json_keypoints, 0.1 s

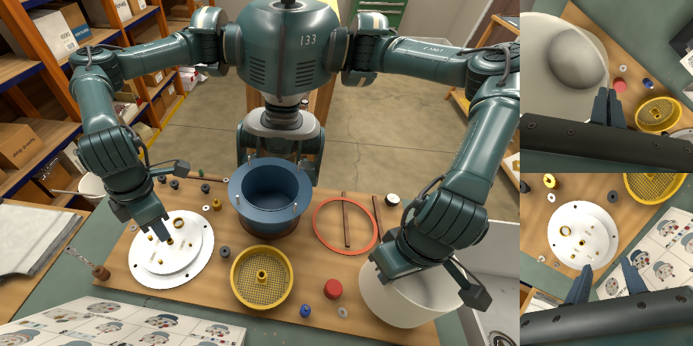R 556 -201 236, 0 1 -100, 65 76 1, 44. L 570 261 195, 0 0 -100, 43 -90 0, 2. Base. Camera 774 51 676, -67 -12 -74, -16 99 -1
{"right": {"points": [556.4, -202.2, 355.9, 535.3, -225.6, 235.7, 577.3, -176.7, 236.1]}, "left": {"points": [569.4, 261.5, 314.8, 574.8, 251.1, 194.8, 565.2, 271.4, 194.7]}, "base": [0.0, 0.0, 0.000]}

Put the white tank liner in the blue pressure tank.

{"right": {"points": [556.2, -202.3, 355.9, 535.1, -225.7, 235.7, 577.1, -176.8, 236.2]}, "left": {"points": [553.2, 236.0, 354.1, 559.1, 227.4, 234.2, 548.3, 244.2, 234.1]}, "base": [-0.3, 0.3, 0.000]}
